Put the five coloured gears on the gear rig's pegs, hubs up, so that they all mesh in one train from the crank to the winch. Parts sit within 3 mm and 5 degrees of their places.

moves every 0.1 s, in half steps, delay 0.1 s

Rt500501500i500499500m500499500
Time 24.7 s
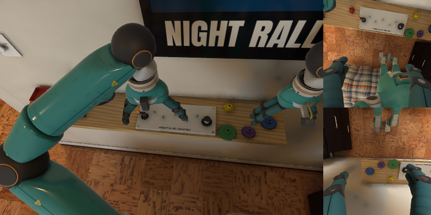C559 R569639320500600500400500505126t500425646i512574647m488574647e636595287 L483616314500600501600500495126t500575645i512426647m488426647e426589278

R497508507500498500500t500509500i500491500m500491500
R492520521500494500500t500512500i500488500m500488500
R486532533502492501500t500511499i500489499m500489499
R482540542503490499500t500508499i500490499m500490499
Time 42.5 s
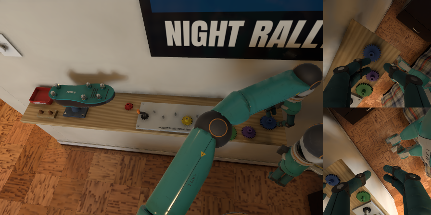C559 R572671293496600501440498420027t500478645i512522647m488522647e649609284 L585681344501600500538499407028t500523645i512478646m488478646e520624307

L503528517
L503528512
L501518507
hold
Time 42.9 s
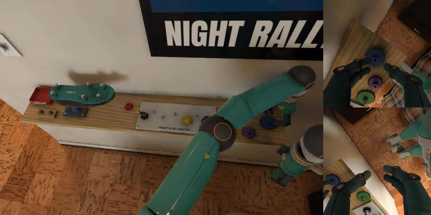C559 R572671293496600501440498420027t500478645i512522647m488522647e649609284 L586686346501600500538499407028t500523645i512478646m488478646e523629306

hold
hold
L501512503t500492500i500508500m500508500
L501526503t500498500i500501500m500501500
L501532503t500493498i500505499m500505499
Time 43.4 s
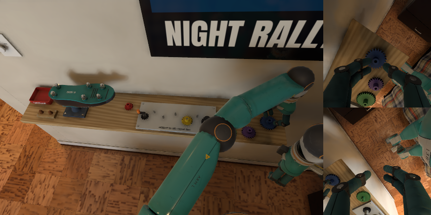C559 R572671293496600501440498420027t500478645i512522647m488522647e649609284 L586689347501600500538499407020t500519646i512482647m488482647e523630306

L501530503t500495500i500505500m500505500
L499524502t500496500i500504500m500504500
L500516500t500497501i500504501m500504501
L500508500t500498499i500502499m500502499
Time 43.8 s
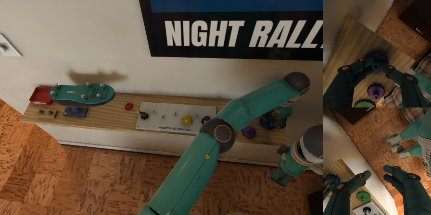C559 R572671293496600501440498420027t500478645i512522647m488522647e649609284 L586693347501600500538500408012t500515645i512486646m488486646e523633306

Lt500492497i500505498m500505498
Lt500487494i500509496m500509496
Lt500487494i500510496m500510496
Lt500488495
hold
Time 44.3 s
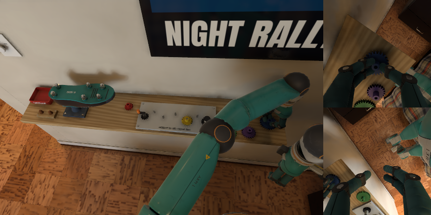C559 R572671293496600501440498420027t500478645i512522647m488522647e649609284 L586694347501600500538500407007t500512644i512488645m488488645e523633306

L500502500
L500494500
L499482502
L492460503
L479446503
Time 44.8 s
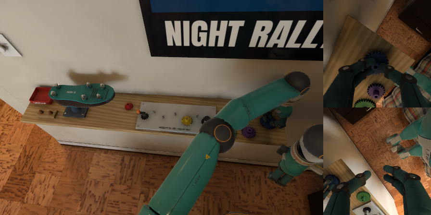C559 R572671293496600501440498420027t500478645i512522647m488522647e649609284 L586691347501600500538500407007t500512644i512488645m488488645e522631306

L447448508500498500500
L416460513500496500500
L399478515
L395492515498498499500
